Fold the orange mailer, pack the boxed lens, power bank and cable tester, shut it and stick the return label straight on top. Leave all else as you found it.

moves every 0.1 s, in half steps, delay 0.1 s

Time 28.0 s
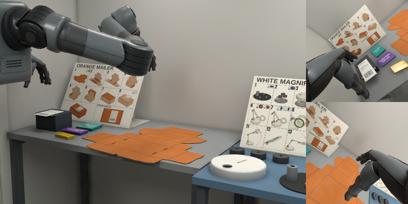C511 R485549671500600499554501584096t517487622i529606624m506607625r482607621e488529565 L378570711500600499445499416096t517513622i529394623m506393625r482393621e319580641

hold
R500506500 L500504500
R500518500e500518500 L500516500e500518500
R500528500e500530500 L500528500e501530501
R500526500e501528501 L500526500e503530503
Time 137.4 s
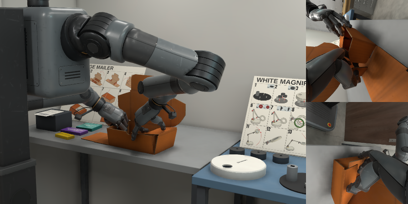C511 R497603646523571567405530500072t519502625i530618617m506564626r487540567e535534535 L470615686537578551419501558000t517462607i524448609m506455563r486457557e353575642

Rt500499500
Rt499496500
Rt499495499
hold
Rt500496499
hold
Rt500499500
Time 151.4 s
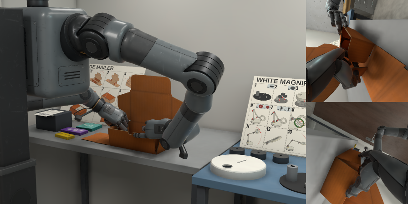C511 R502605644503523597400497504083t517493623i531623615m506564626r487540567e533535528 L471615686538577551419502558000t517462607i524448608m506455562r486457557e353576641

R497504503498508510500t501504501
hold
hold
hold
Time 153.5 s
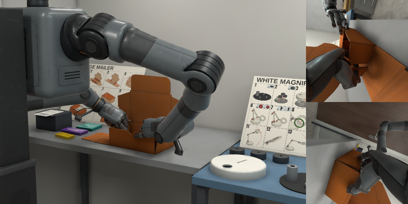C511 R500606644509535593401500510072t518501623i530616619m506564626r487540567e533534527 L471615686538577551419502558000t517462607i524448608m506455562r486457557e353576641

R498506504492502494500
hold
hold
R498502504488504505500
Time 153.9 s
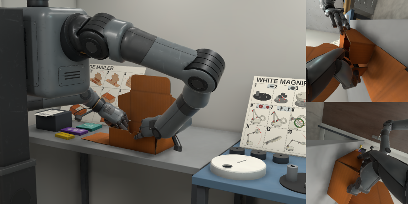C511 R500606644512540591401504511072t518501623i530616619m506564626r487540567e534533527 L471615686538577551419502558000t517462607i524448608m506455562r486457557e353576641

R496500504478508509500
R494500505475510509500
R494500505474510507500
R495500507474508507500
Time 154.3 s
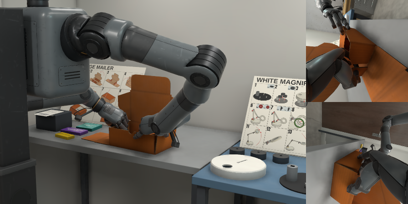C511 R500607644514551585401502515071t518502623i530615619m506563626r487540567e535530529 L471615686538577551419502558000t517462607i524448608m506455562r486457557e353576641

R495500507474508507500
R497500508474510504500
R497500508474510504500m500501500
R497502508474508504500
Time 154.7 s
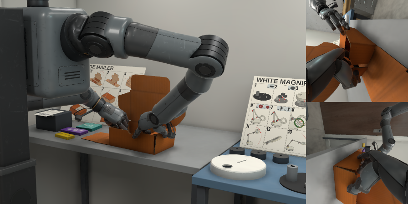C511 R499607643517566573402501521070t518502623i530615620m506563625r487540567e537524534 L471615686538577551419502558000t517462607i524448608m506455562r486457557e353576641

R497502508473508503500
R497502508472508501500
R497504508474508501500
R498504510474508501500e503458554
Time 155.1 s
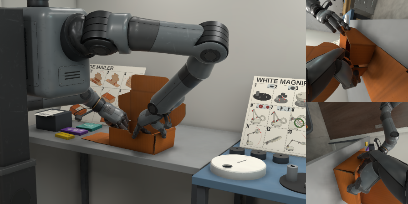C511 R498607643519580557404504526070t518502623i530615619m506563625r487540567e540515544 L471615686538577551419502558000t517462607i524448608m506455562r486457557e353576641

R498506510472506501500e498454561
R499506511472506501500e492452569
R501506510476508500500e487450569
R501504507483506499500e489468545
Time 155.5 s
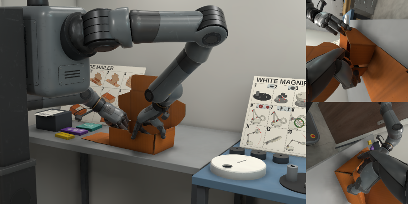C511 R498608643520589540405509528071t518502623i530616619m506563625r487540567e539505557 L471615686538577551419502558000t517462607i524448608m506455562r486457557e353575641

hold
hold
hold
hold
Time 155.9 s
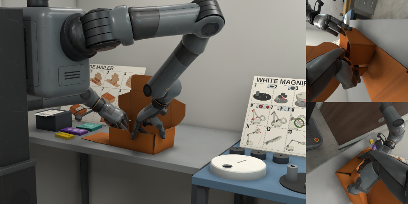C511 R497608643521592534405511529072t518501623i530616619m506563625r487540567e538500563 L471615686538577551419502558000t517462607i524448608m506455562r486457557e353575641

R507508505497500500500
R508510503494500500500e495488518
R511510503492500500500e496498514
R513514502492498500500e496500514
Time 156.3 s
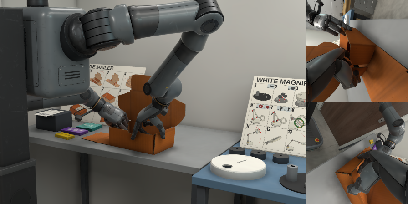C511 R497609643520592533405511528072t519501623i530616619m506563625r487540567e537498565 L471615686538577551419502558000t516462607i524448608m506455562r486457557e353575641

R514516501492498500500
R514518498492498500500t499503500
Lt506483489i499514490
hold
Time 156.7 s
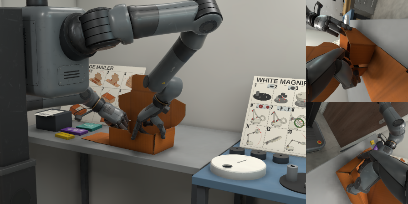C511 R498609643519594530404511525071t520502623i530616619m506564624r487540567e537498566 L471615686538577551419502558000t516462607i524448608m506455562r486457557e353575642

hold
Rt500513501
hold
hold
hold
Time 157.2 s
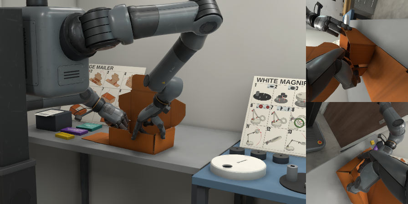C511 R498609643519594530404511525070t520505624i530616619m506566624r487540567e537498566 L471615686538577551419502558000t517462607i524448608m506455562r486457557e353575642

hold
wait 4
R511520498493502501500
R514520495494504503500
R516520494494504503500
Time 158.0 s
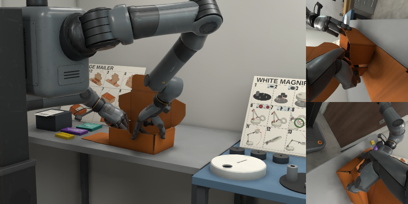C511 R498608643518594529404511525069t520505624i530616619m506566625r487540567e537499565 L471615686538577551419502558000t517462607i524448608m506455562r486457557e353575642

R516522494493504504500
R517524492494504505500
R518524490494504505500
R518524490
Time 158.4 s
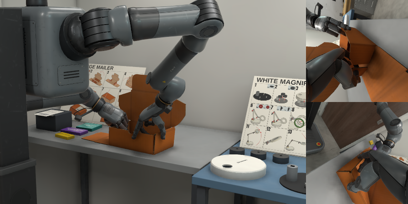C511 R499608643515595528404507527068t519507624i530617619m506568625r487540567e538501563 L470615686538577551419502558000t517462607i524448608m506455562r486457557e353575642

R519526488493504504500
R519526488493504504500m500497500
R521528487491504505500
R521528487491504505500
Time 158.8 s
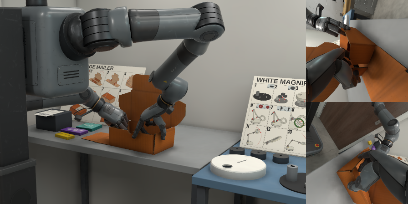C511 R499608643512595528404504527068t519510624i530618618m506570625r487540567e539504560 L470615686539577551419502558000t517462607i524448608m506455562r486457557e353575642

R521528484493504504500
R522528483491504502500
R522528483490506504500
R519528488491504505500t501505500
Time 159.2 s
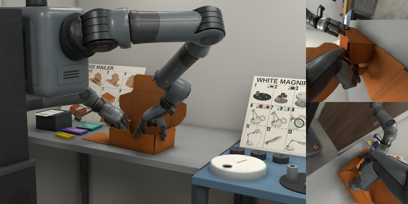C511 R500609642509596528404501528067t519512624i530618618m506572625r487540567e539506558 L470615686539577550419502558000t517462607i524447608m506455562r486457557e353575642

R521528487491504505500t501506500i500498501
R522528486491504505500t501508500
R522528486490504504500t501509500
Rt501509500
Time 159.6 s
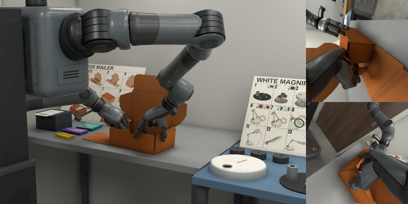C511 R501609642505596527404496529066t519514624i530619617m506574625r487540567e539509556 L470615686539577550419503558000t516462607i524447608m506455562r486457557e353575642

R518528487492504500500m500494500
hold
hold
R512524489496504498500
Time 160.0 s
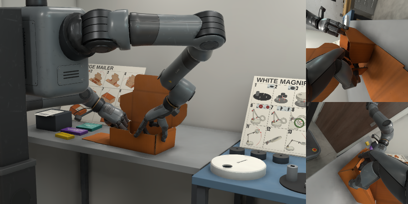C511 R501609641504596527404496529064t519517625i531620617m506576626r487540567e539509555 L470615685539577550419503559000t516462607i524447608m506455562r486457557e353575642

R508520490499502496500
R505514493502502496500e500490506
R503510494502502496500
R500506497502500496500
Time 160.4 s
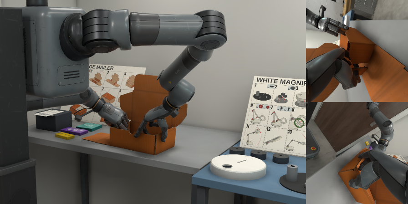C511 R501609641505595530405495530064t519517625i530619618m506576626r487540567e540508554 L471615685539577550419502559000t517462607i524448608m506455562r486457557e353575642

R497502500504500496500i500499500
R497500503504500496500t501507499i500501499
R497496506504500496500i500503498m500495499 L497516506
R498496507504500499500
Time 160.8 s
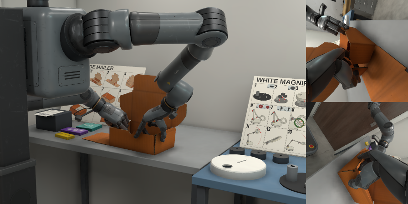C511 R500608640507594534405496530062t520516625i530616619m506574627r487540567e540507553 L471615685539577551419502559000t517462607i524448608m506455562r486457557e353575642

R498498507503498500500
R498500507
hold
Ri500501500
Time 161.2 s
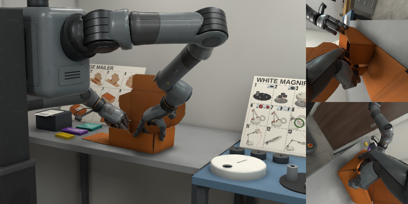C511 R500608641507593536404496529061t521516625i530616619m506572626r487540567e540507553 L471615685539577551419502558000t517462607i524448608m506455562r486457557e353575642

hold
Rm500496500 L498518504
L498526504
L498532504
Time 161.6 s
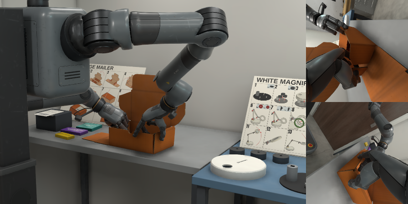C511 R500607641507593536404496529062t521516625i530616619m506572626r487540567e540507553 L471615685539577551419502558000t517462607i524448608m506455562r486457557e353575641

Lt504483491i499514490
L497532506
hold
R503504506
hold
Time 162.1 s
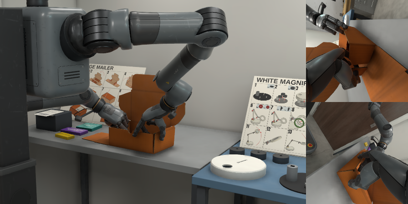C511 R499607641507593537404496528062t521516625i530616619m506571627r487540567e540507553 L471616685539577551419502558000t516462606i524448607m506455561r486457557e353575641

hold
R500504508
R498504510
R497504511
R496504514
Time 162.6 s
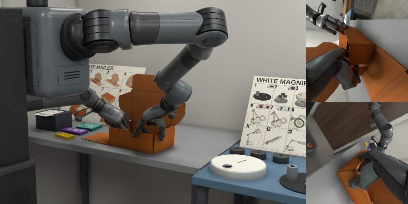C511 R499607641507593537404496529062t521515625i530616619m506571627r487540567e540507553 L471616685539577551419502558000t516462606i524448607m506455561r486457557e353575641

R496504514
R495504515
Rm500498500
hold
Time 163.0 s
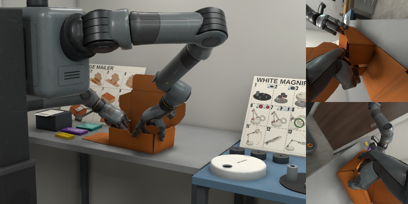C511 R499608641507593536404496529063t522513625i530617619m506569626r487540567e539507554 L471616685539577551419502558000t516462606i524448607m506455561r486457557e353575641

Rm500498500
hold
Rm500498500
R498502510501498501500t499507500
R501502507500496500500i500499500
R503502506500496500500i500501500m500498500
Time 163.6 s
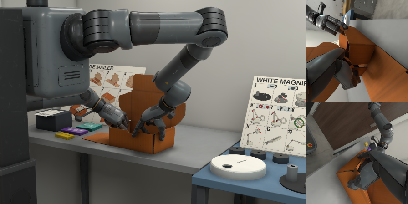C511 R499608641507593537404496528064t522512625i530617619m506568627r487540567e540507554 L471616685539577551419502558000t516462606i524448607m506454561r486457557e353575641

R504502504500496500500
R506502503500494500500i500501500
R504502502
R504502502
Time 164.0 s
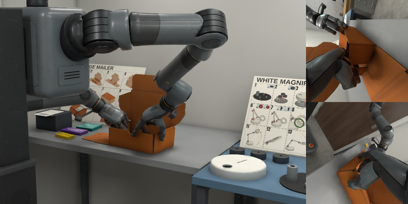C511 R499607641506593537403496525063t522513625i530617618m506569627r487540567e540508553 L471616685539577551419502558000t516462606i524448607m506454561r486457557e353575641

R503502503499498501500
hold
hold
R504504504499500499500
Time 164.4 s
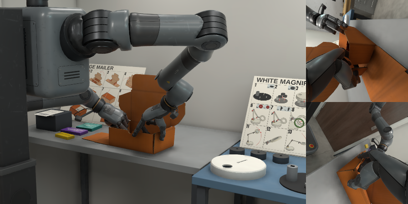C511 R499607641504593537403495524062t522514625i530617619m506569627r487540567e540509552 L471616685539577551419502558000t516462606i524448607m506454561r486457557e353575641

R503504506
R501502504504500499500m500496499
R501502501516502497500
R501502501523504496500t499506500
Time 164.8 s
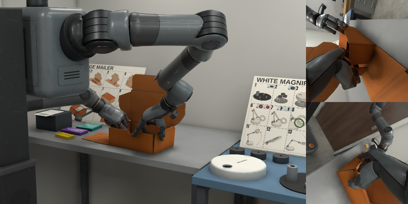C511 R499607641505592539403495524062t522515625i530617619m506569627r487540567e540509551 L471616685539577551419502558000t516462606i524448607m506454561r486457557e353575641

R501502501523502496500
R500504500523502496500m500498500
R501504501524504494500t500506499
R500504503526502496500
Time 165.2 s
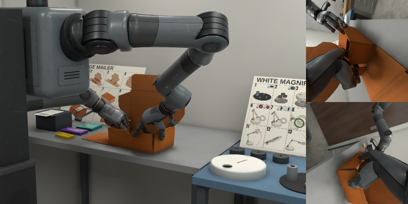C511 R499607640509583554403494525059t521516625i530617618m506567627r487540567e540510545 L471616685539577551419502558000t516462606i524448607m506454561r486457557e353575641

R501504501524498497500
R501506501524498497500
R503506503524498497500e482564444
R501504504524496497500
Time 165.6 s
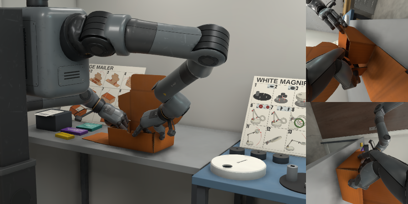C511 R499606640511571569403492524059t521517625i530617618m506566627r487540567e538520534 L471616685539577551419502558000t516462606i524448607m506455561r486457557e353575641

R501504504524496497500t499505500
R501506504519498497500t499506500
R503504506
R502502509501498501500
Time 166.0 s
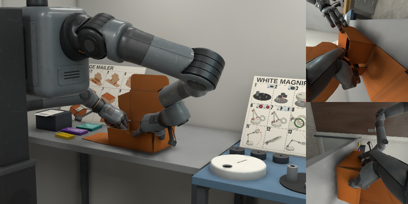C511 R499606640512558581403490521058t521518625i530617618m506566627r487540567e532533523 L471616685539577551419502558000t516462606i524448607m506455561r486457557e353575641

hold
hold
hold
R498504510493502501500 L498526504t504486494i499511493
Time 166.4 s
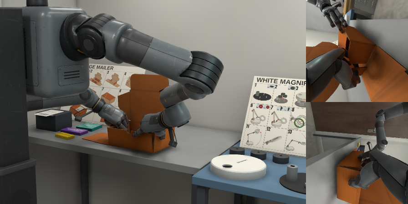C511 R499606640511557582403490520057t521518625i530618618m506566627r487540567e532534522 L471616685539577551419502558000t516462606i524448607m506455561r486457557e353575641

R498502510487506501500t499505499 L499522501t503488495i499509494
R498500510484506501500 L499516501t503490496i499508496
R498500507483506502500 L499512501t503491496i500507496
R494498508483506502500t500506500 L499506501t503492497i500506497
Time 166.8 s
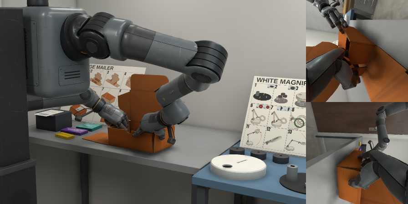C511 R499606640513563577403492524057t521518625i530618618m506566627r487540567e536526528 L471616685538577551419502558000t516462606i524448608m506455562r486457557e353575641

R500498506484508501500m500499500 L500504503t503493497
R508498503 L500502503t502493497
L501500501t502494497i500505496
R506502497 L503500500
